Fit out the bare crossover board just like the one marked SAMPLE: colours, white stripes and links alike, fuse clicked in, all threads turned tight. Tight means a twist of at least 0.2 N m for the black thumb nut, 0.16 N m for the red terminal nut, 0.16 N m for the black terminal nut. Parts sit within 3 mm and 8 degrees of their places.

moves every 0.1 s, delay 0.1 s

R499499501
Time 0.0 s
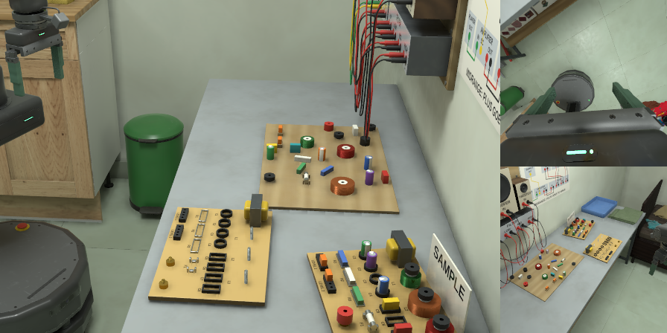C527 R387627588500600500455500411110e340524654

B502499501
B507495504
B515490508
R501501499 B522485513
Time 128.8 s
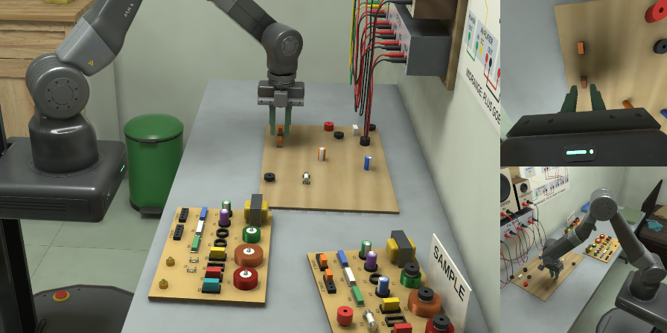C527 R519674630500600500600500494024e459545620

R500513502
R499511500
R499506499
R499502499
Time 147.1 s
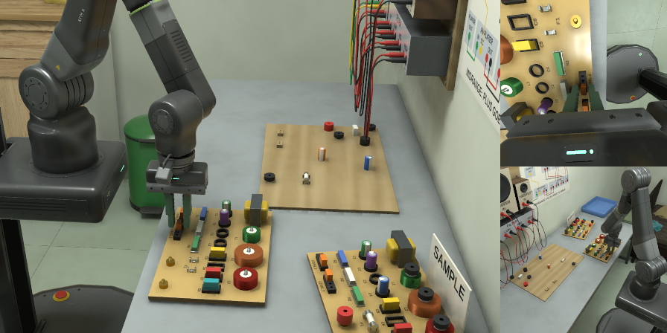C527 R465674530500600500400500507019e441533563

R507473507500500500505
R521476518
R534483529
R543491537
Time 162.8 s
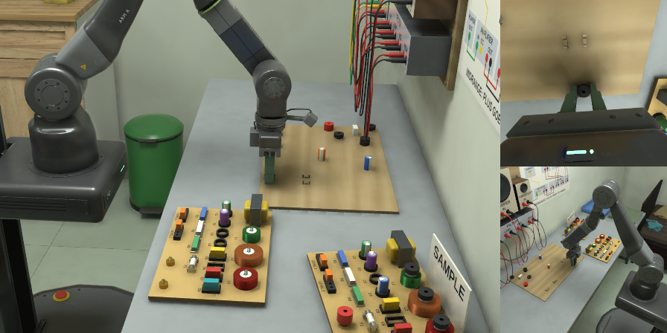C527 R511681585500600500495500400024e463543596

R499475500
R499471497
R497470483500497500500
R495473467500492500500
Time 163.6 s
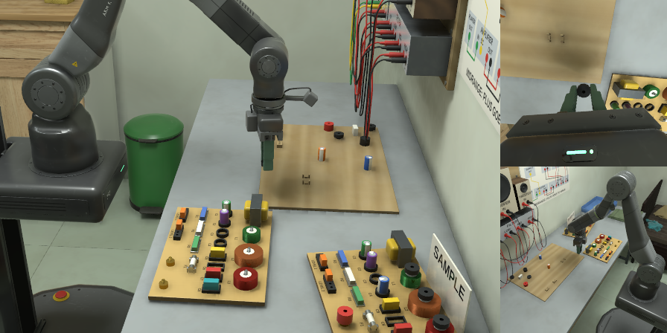C527 R508664563500600501519501402024e452535583

R491500438499477500500
R491500438499476500500
R491500438499476500500
R491499438499477500500
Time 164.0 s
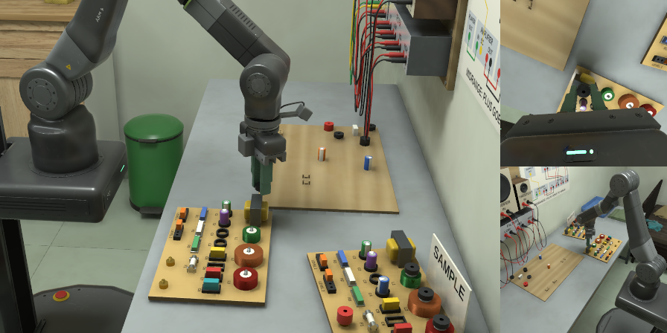C527 R505664536500600501552501415024e452538569

R492499439499477500500
R492499439499477500500
R491501440499477500500
R491502442499478500500
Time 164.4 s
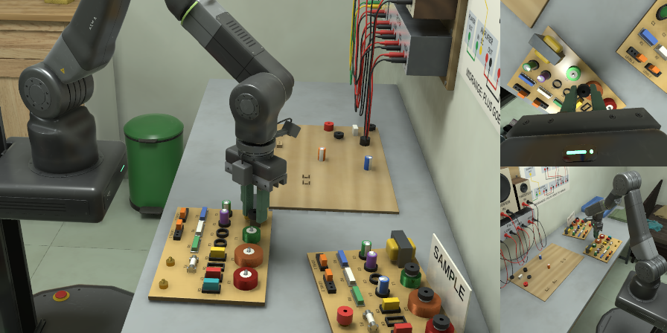C527 R501664509500600501578501437024e453543555

R493508449499482500500
R494514460500488500500
R496517477500494500500
R498515491
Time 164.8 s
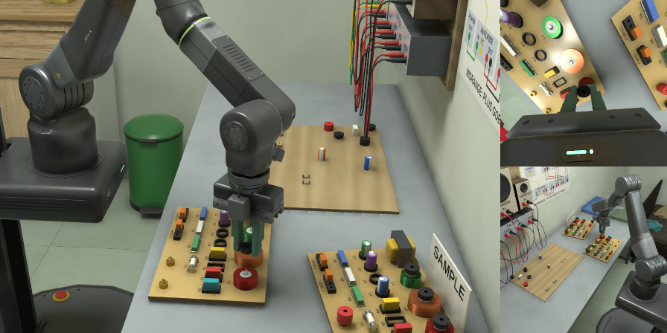C527 R498669489499600501590501456024e455550543

R499508499
hold
R500499501
hold
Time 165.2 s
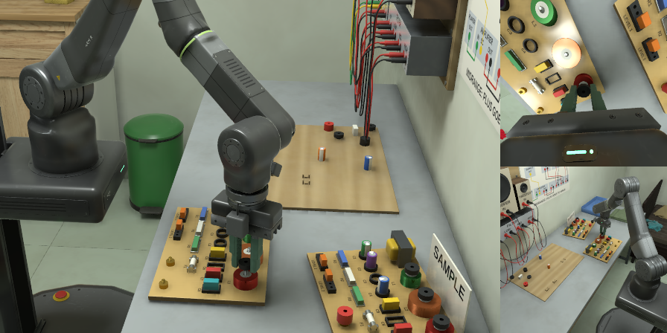C527 R498672488499600500590501457024e456552542

hold
R499499501
hold
R499499502
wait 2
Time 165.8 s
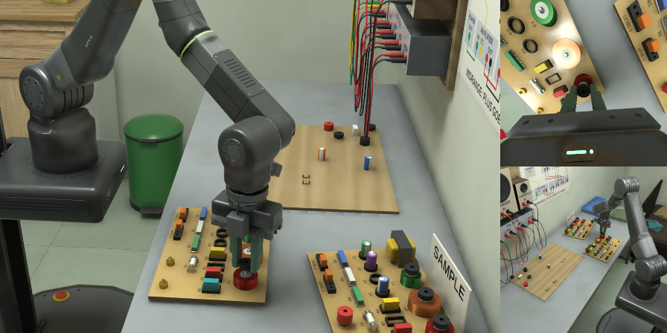C527 R498672488499600500590501457024e456551542

hold
R499499501500499499500
R499500500
R499502500
R499504501
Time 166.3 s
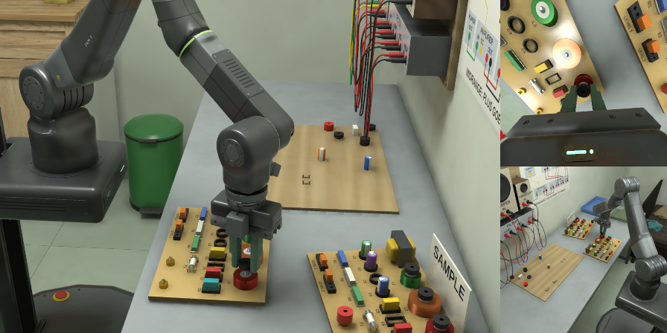C527 R498673488500600501591500458024e456552542

R499504501
R499503501
R499501501
hold
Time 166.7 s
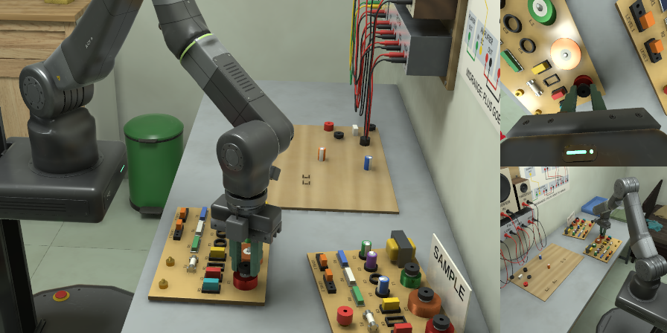C527 R498674488500600500591500458024e456552542

hold
R499500501500512501500
R499500501500525501500
R499500501500540500500
R499500501500551500500
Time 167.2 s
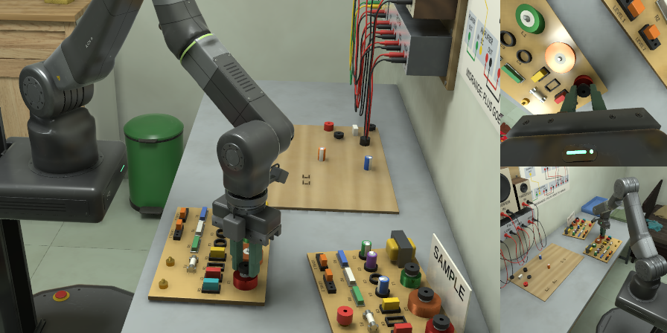C527 R498674488500600500564500423024e456552542

R499500501500556500500
R499500501500557500500
R499500501500558500500
R500500501500558500500
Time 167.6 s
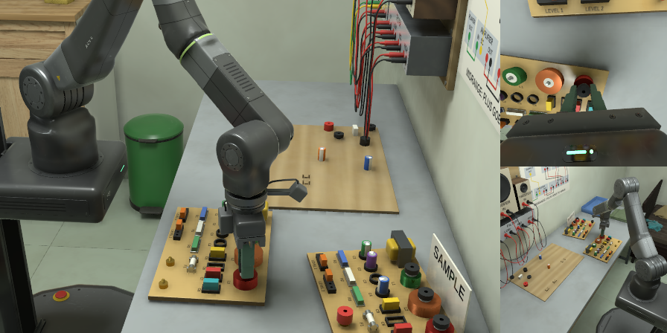C527 R498674488500600500484500401024e456552542

R500500501500557500500
R500500500500557500500
R499500500500558500500
R499500500500558500500
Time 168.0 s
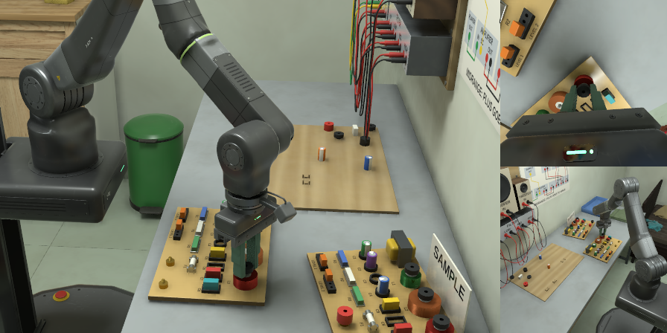C527 R498674488500600500421500438024e457552542

R499500500500557500500
R499500500500557500500
R499500500500557500500
R499500500500558500500
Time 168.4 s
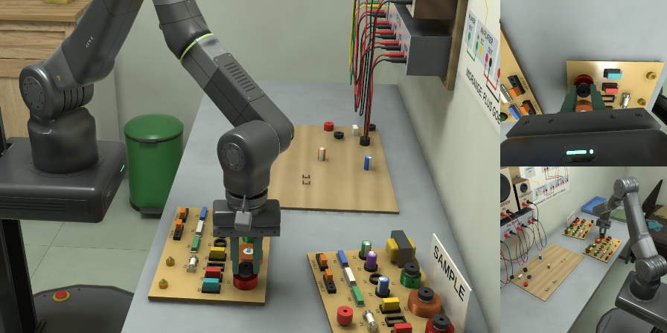C527 R498674488500600500402500518024e457552542

R499500500500558500500
R499500500500557500500
R499500500500557500500
R499500500499558500500
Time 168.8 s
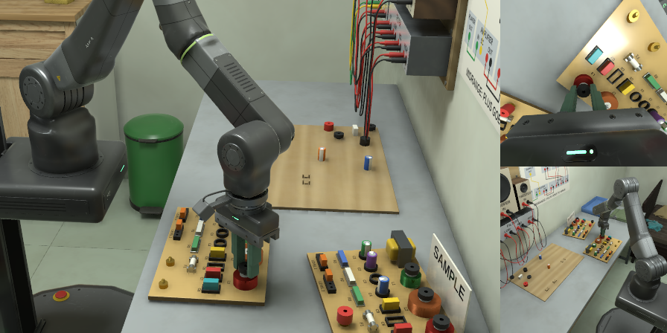C527 R498674488500600500449500586024e457552542

R499500500499558500500
R499500500500555500500
R499500500500545500500
R499500500500533500510
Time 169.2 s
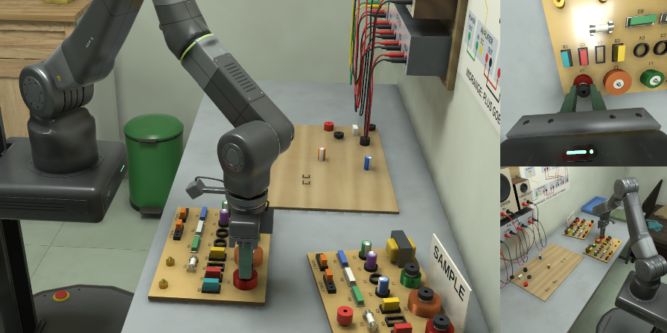C527 R498674488500600500524500597024e457552542

R499500501500518500506
hold
R499500501500501500500
hold
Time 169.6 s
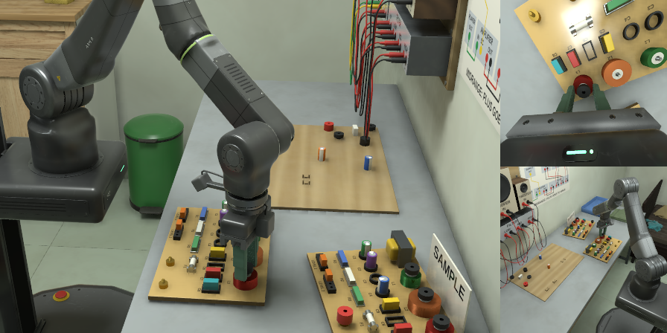C527 R498674488500600500540500592033e457553542

hold
hold
hold
R499499500499487500500
R499499500499473500500
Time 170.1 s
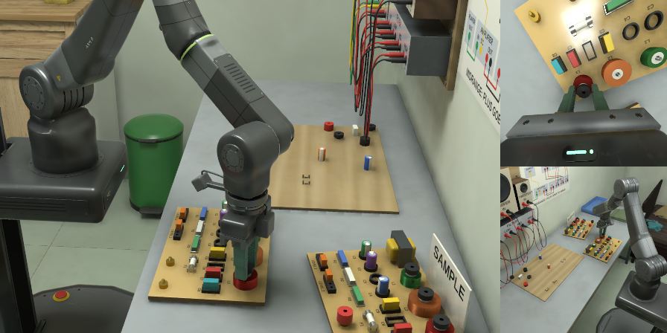C527 R498674488500600500527500596030e457552542

R499499501500458500500
R499499501500447500500
R499499501500442500500
R500499501500440500500
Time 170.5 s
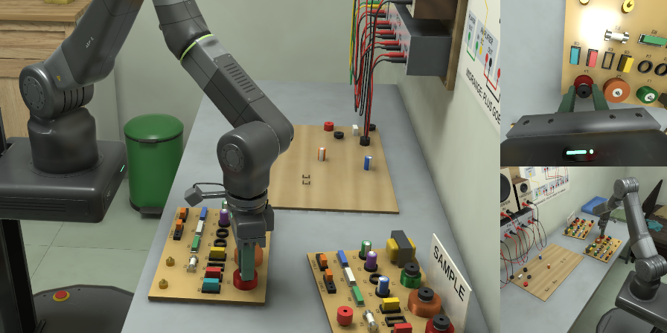C527 R498674488500600500462500593030e457552542

R500499501500440500500
R499499501500440500500
R499499501500440500500
R499498501500440500500
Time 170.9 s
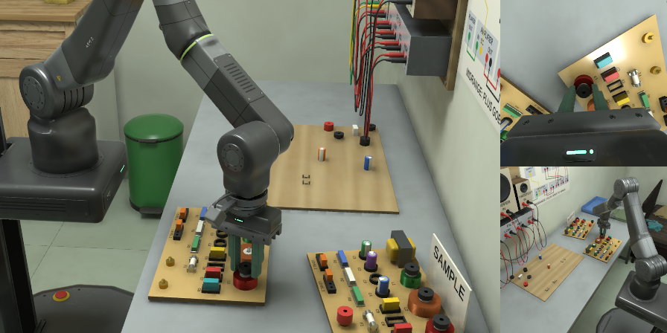C527 R498674488500600500404500529030e457552542

R499499501500441500500
R499499501500441500500
R499499501500440500500
R500499501500440500500
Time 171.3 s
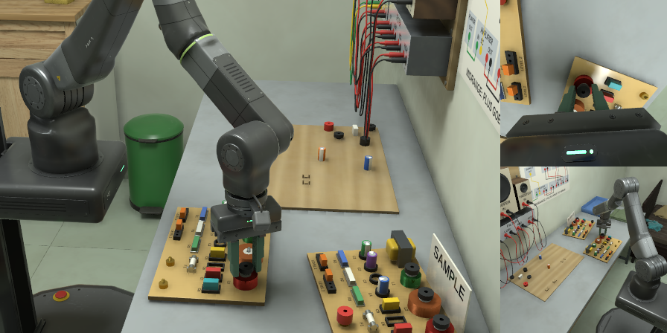C527 R498674488500600500424500435030e457552542

R500499501500440500500
R499499501500440500500
R499499500500440500500
R499499500500440500500
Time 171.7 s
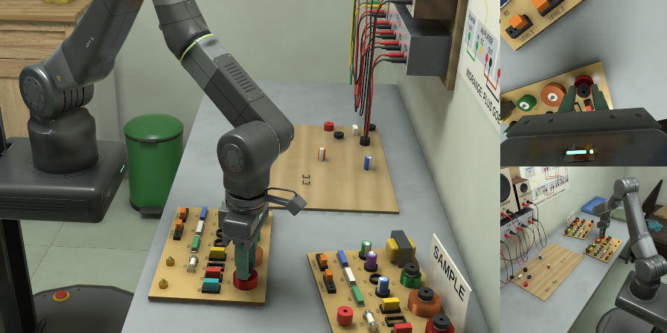C527 R498674488500600500502500400030e457552542

R499499501500440500500
R499499501500440500500
R499499501500441499500
R500499501500441499500
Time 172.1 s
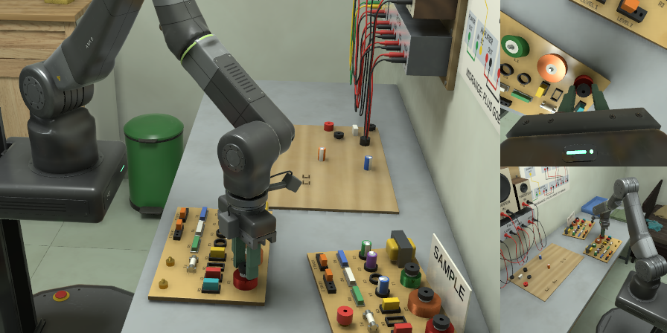C527 R498674488500600501572501430030e457553542

R499498501499440500500
R499499501499440500500
R499499501500440500500
R500499501500442500500
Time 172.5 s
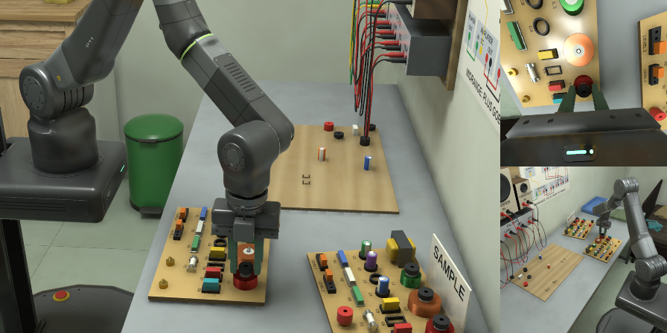C527 R498674488500600500599500512030e457552542

R500499501500453500500
R499499501500466500490
R499499500500481499500
hold
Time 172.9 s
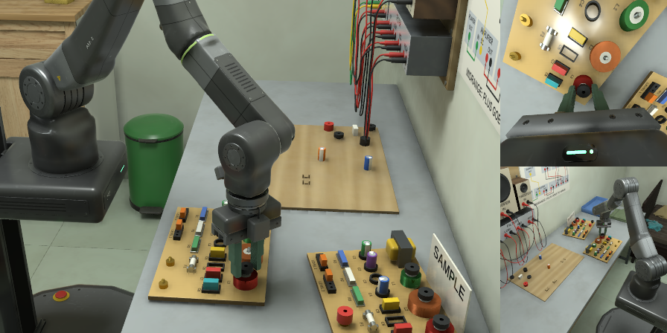C527 R498674488500600500580500560025e457552542

hold
R499499501500502500500
R499499501500513500500
R499499501500526500500
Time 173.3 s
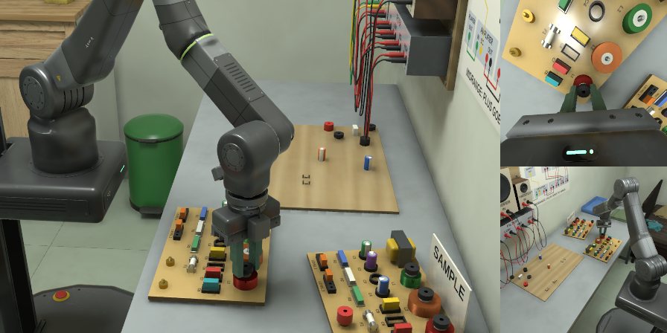C527 R498674488500600500587500550025e457552542

R499499501500541500500
R499499501500553500500
R499499501500559500500
R499499501500560500500
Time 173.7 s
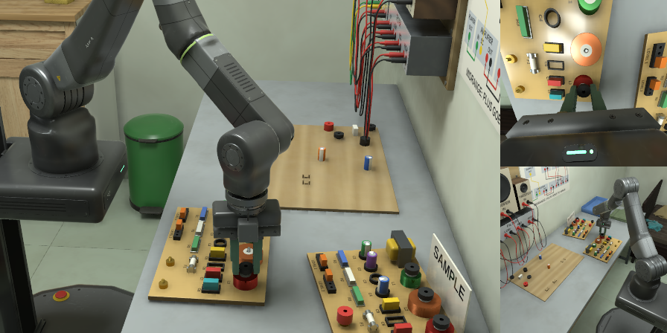C527 R498674488500600500597500475025e457552542

R499499501500560500500
R499499501500560500500
R499499501500560500500
R499499501500560500500
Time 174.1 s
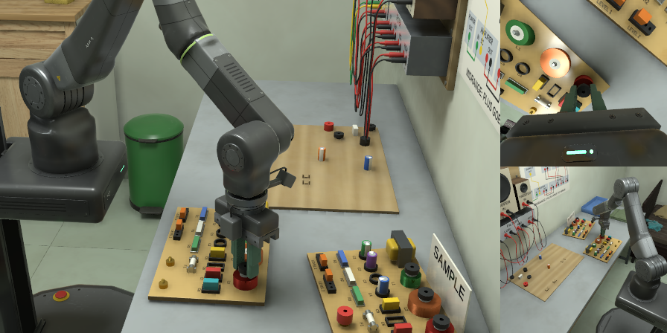C527 R498674488500600500541500409025e457552542

R499499501500559500500
R500499501500559500500
R500499501500560500500
R500499501500560500500
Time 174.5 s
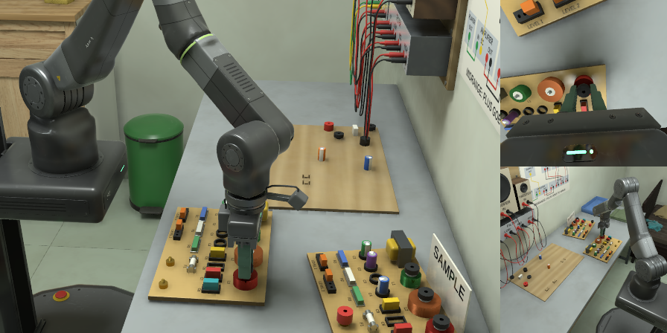C527 R498674488500600500466500406025e457552542

R499499500500560500500
R499499500500560500500
R499499500500560500500
R499499500500560500500
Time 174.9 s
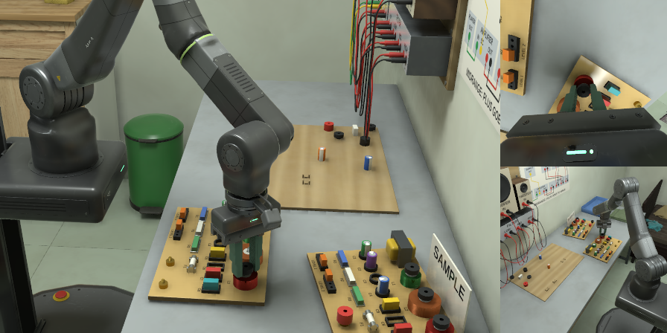C527 R498674488500600500406500467025e457552542

R499499500500560500500
R499499500500560500500
R499499500500560500500
R499499500500560500500
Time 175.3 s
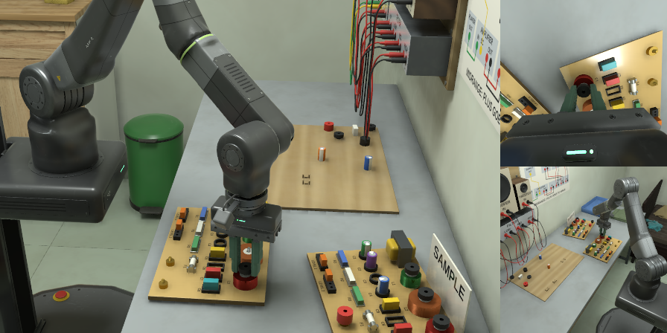C527 R498674488500600500415500552025e457552542

R499499500500560500500
R499499500500560500500
R499499500500560500500
R499499501500558501500
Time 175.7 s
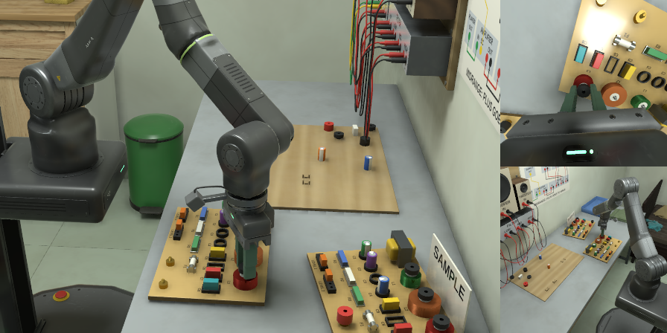C527 R498674488500600500487500599025e457552542

R499499501500547501500
R499499501500534500510
R499499501500519500506
hold
